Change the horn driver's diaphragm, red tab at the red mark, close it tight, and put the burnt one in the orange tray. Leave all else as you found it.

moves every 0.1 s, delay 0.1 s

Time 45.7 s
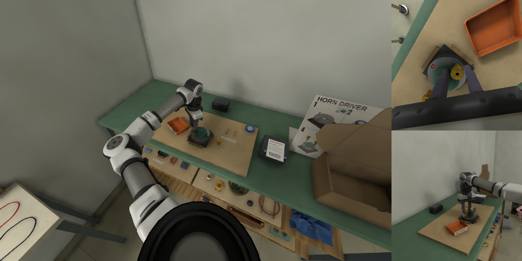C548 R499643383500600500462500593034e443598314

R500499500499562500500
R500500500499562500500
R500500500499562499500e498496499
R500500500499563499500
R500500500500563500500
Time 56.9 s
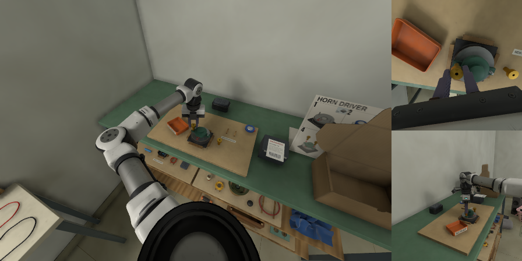C548 R499643383500600500600500508026e441590314

R500500500501437500500
R500500500501437500500e501507500
R500500500500438500500
R500500500500438500500
R500500499501437500500e502509500
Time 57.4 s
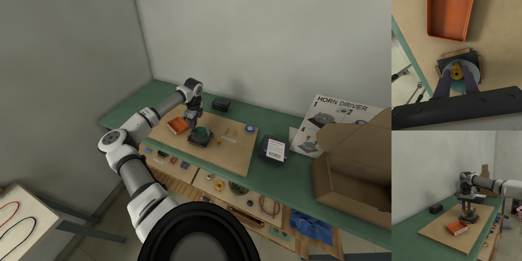C548 R499642383500600500537500593026e442593314

R500500499501437500500
R500500499500442500510
R500500499500462500508
hold
hold
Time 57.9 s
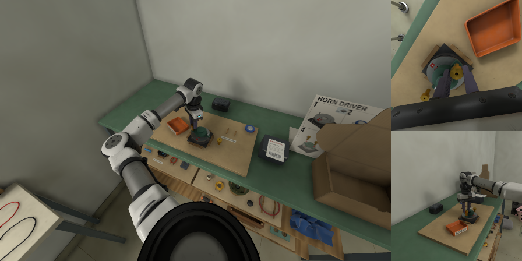C548 R499643383500600500451500587026e443596314

hold
R500500500
R500500501500504500500
R500500500500524500500
R500500500500547500500
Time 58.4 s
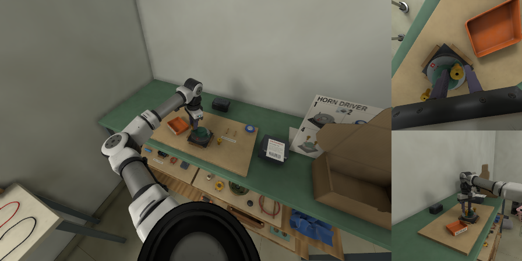C548 R499643383500600500455500589034e443597314

R500500500499560500500
R500500500499562500500e500495501
R500500500500562500500
R500500500500563500500
R500500500500563500500
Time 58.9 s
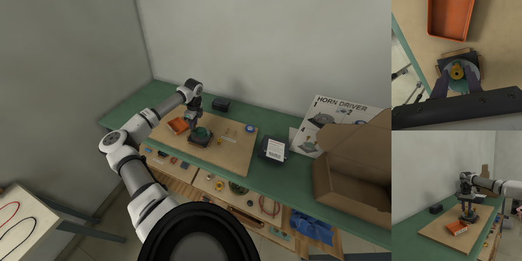C548 R499643383500600500555500583034e442593314

R500500500499562500500
R500500500499562500500
R500499500499562500500e500496501
R500499500499562499500
R500500500499563499500
